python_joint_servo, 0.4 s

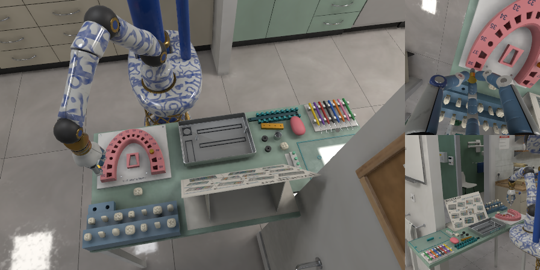R joints 43 29 15 90 -8 61 -104, 478 -267 124, 1 -1 -100, 21 98 -1, 13, tips 0 -15 146, 13 7 146, -12 7 146. Torso joints 541. Base. Camera 934 15 1030, -48 11 -87, 21 98 0
arm.servo_j([0.751, 0.509, 0.254, 1.576, -0.145, 1.066, -1.814])
arm.gripper.move(0.013)
arm.move_thumb(0.000, -0.015, 0.146)
arm.move_index(0.013, 0.007, 0.146)
arm.move_middle(-0.012, 0.007, 0.146)
torso.move(0.541)
base.move(0.000, 0.000, 0.000)

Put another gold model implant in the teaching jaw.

arm.servo_j([0.910, 0.375, 0.390, 1.841, -0.182, 0.958, -2.442])
arm.gripper.move(0.000)
arm.move_thumb(0.000, -0.008, 0.143)
arm.move_index(0.002, 0.001, 0.140)
arm.move_middle(-0.002, 0.002, 0.140)
